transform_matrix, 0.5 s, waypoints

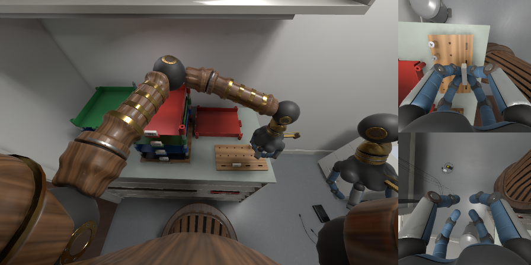R 244 -537 237, -46 -24 -85, 56 67 -49, 38, tips 0 -29 179, 29 0 179, 0 29 179, -29 0 179. L 449 -276 155, -2 -5 -100, -64 -77 6, 12, tips 0 17 177, 17 -3 177, 3 -15 177, -14 4 176. Base. Head 5 54. Camera 108 1 764, 59 6 -81, 9 -100 0
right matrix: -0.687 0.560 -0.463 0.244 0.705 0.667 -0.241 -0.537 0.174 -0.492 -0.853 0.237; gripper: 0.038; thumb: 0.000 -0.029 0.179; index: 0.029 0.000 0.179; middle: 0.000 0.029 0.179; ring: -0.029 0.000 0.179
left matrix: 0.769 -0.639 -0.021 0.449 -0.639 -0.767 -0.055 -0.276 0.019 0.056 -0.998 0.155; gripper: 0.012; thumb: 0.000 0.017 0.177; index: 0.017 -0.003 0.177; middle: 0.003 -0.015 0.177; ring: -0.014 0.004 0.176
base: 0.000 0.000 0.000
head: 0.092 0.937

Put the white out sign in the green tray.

right matrix: -0.688 0.560 -0.462 0.244 0.705 0.667 -0.241 -0.536 0.173 -0.492 -0.853 0.237; thumb: 0.000 -0.030 0.179; index: 0.030 0.000 0.179
left matrix: 0.776 -0.626 -0.075 0.463 -0.630 -0.764 -0.141 -0.171 0.031 0.157 -0.987 0.218; gripper: 0.000; thumb: 0.001 0.006 0.171; index: 0.003 0.010 0.168; middle: -0.006 0.000 0.168; ring: -0.003 -0.009 0.169
